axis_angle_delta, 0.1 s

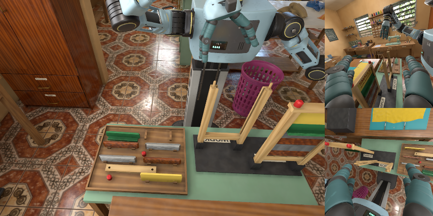R 413 -95 1296, 24 32 -91, 15 -94 -30, 112, tips 19 -66 131, 19 66 131, -19 66 131, -19 -66 131. L 315 324 1295, 35 -93 -7, -92 -33 -22, 112, tips 19 66 131, 19 -66 131, -19 -66 131, -19 66 131. Base. Camera 890 -250 1556, -69 -2 -73, -4 100 1

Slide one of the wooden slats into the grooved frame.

right position: 0.7 -4.2 -2.3; rotation: -0.13 0.18 -0.98 35.4; thumb: 0.0 0.0 0.0; index: 0.0 0.0 0.0; middle: 0.0 0.0 0.0; ring: 0.0 0.0 0.0
left position: 0.0 0.0 0.0
base: 0.0 0.0 0.0
